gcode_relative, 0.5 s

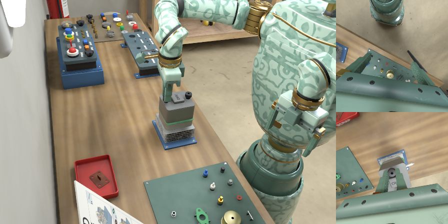R 489 -211 176, 0 -2 -100, -40 -92 2, 20. L 339 137 198, 0 -1 -100, 0 100 -1, 110. Base. Camera 958 368 740, -49 -59 -65, -80 59 6

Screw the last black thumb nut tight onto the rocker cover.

T1 G91 G1 X-0.2 Y0.4 Z0.0 A-0.2 B0.1 C-13.9 S0.3
